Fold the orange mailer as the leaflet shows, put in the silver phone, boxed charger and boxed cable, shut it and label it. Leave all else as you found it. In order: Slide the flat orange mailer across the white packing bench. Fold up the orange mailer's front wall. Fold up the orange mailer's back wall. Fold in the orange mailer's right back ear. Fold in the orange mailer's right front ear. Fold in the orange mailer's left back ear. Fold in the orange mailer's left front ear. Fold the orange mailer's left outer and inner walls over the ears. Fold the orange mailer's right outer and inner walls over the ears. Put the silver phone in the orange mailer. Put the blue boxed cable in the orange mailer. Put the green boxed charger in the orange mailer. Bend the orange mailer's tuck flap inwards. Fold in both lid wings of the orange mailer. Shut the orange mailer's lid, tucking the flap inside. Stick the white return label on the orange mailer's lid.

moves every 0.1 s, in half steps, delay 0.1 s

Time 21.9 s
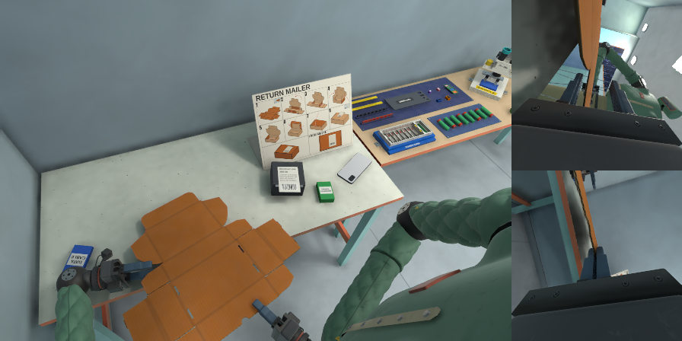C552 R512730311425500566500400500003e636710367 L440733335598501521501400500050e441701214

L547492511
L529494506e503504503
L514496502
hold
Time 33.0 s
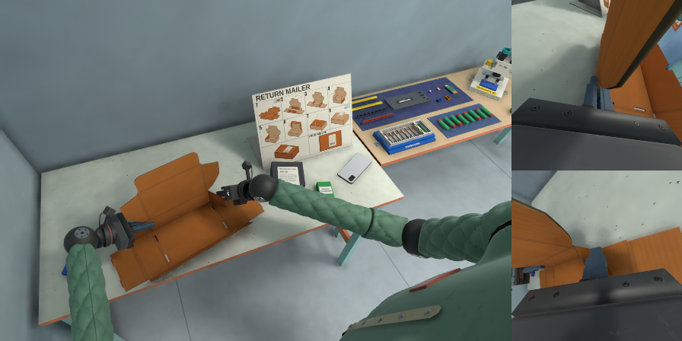C552 R478741405431565531570550551000e638717355 L427741376575541553559496419003e445705236

R444498456e439512479
R435496480e429504493
R434494499e426498507
R485484510e473494516
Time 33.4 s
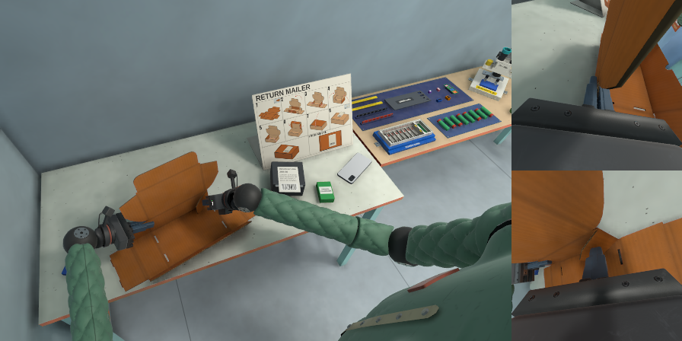C552 R465741398431565531570550551000e627720350 L427741376574541553559496420003e445704236

R548468513e537492518
R590458512e573488520
R595460503501500496500e573486520
R588474480504498486500
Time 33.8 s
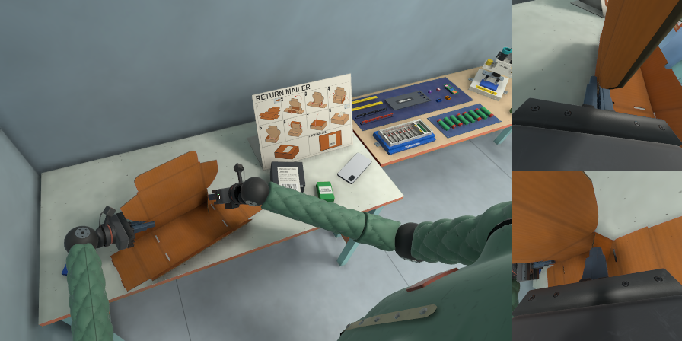C552 R475735400431565531570550551000e633718353 L427741377574541553560496420003e446705236

R580488457505496474500
R575498444505494466500
R576500442506494464500
R576502440506494464500e522488516
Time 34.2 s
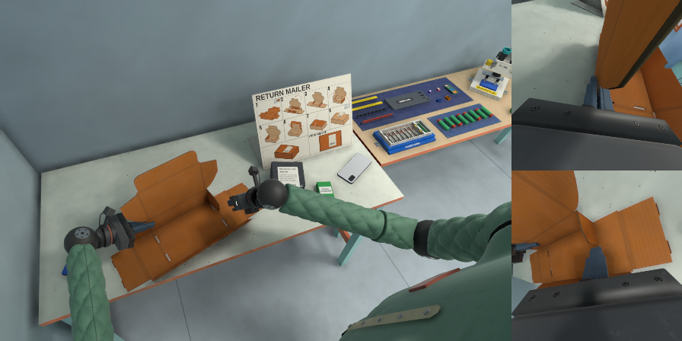C552 R492733391444576532576533555000e645716354 L427741376574541553560496420003e446705236

R578504440506494464500e521488516 L502496501
R574522441503496474500e529494500
R562544448502498486500
R528560464
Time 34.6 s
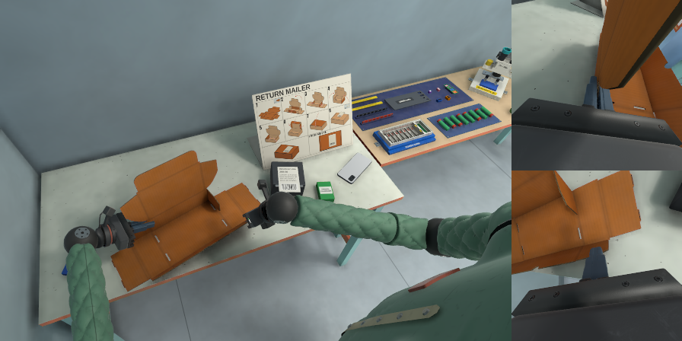C552 R509738378460585533580514559000e655714354 L427741377574541553560496420003e446705236

R493564481
R472536513
R464494542
R456470546
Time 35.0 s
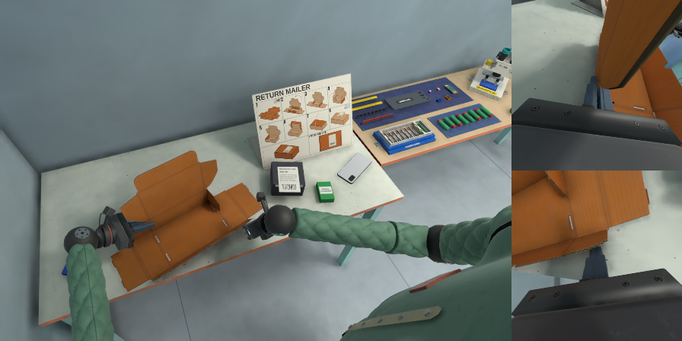C552 R506746378461586533580514559000e653716351 L427741377574541553560496420003e446705236

R447468533e433496534
R439472511
R437480489500500500500
R441488465
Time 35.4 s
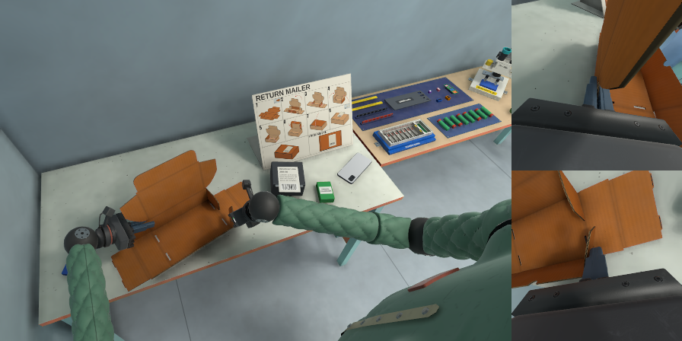C552 R492741383461586533580514559000e637716356 L427741377574540554560496420003e446705236

R454498446
R472514436
R489526439
R516506471e508502492
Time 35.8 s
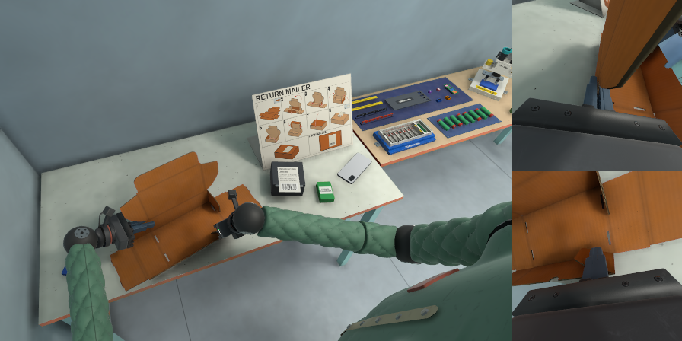C552 R485742373461586533580514559000e630719351 L427741377574541553559496420003e445705236

R542470513500500500540e529488522
R553446541500500500540
R550442545500500500540
R514450539512500501537
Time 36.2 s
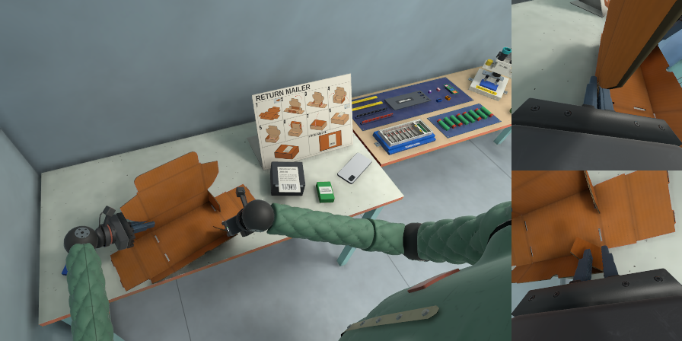C552 R493736376461586533580514559030e636718353 L427741377575541553559496420003e446704236

R476464535524502502500
R462482540531502502500
R472494550533502501500e472490526
R488500538523502500500
